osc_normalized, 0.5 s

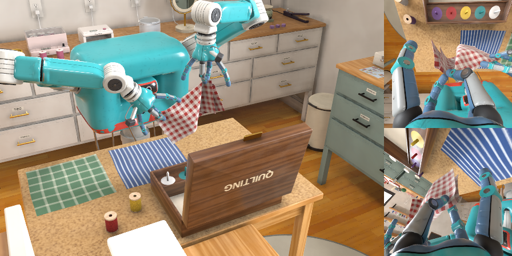R 379 -54 187, 5 66 -75, -98 16 8, 0, tips 0 -6 125, 76 0 122, 0 5 128, -75 0 122. L 406 95 289, 0 0 -100, 63 -78 -1, 0, tips 0 4 120, 75 0 122, 0 -9 120, -75 0 122. Base. Camera 1396 -550 794, -74 45 -50, 51 86 0

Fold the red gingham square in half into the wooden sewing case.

[0.048, -0.058, 0.126, -0.369, 0.033, -0.031, 1.00, 0.000, 0.000, 0.000, 0.000, 0.000, 0.000, 0.000, 0.000, 0.000, 0.000, 0.000, 0.000, 0.017, 0.053, -0.080, -0.007, -0.007, 0.331, 1.00, 0.000, 0.000, 0.000, 0.000, 0.000, 0.000, 0.000, 0.000, 0.000, 0.000, 0.000, 0.000, 0.000, 0.000, 0.000]
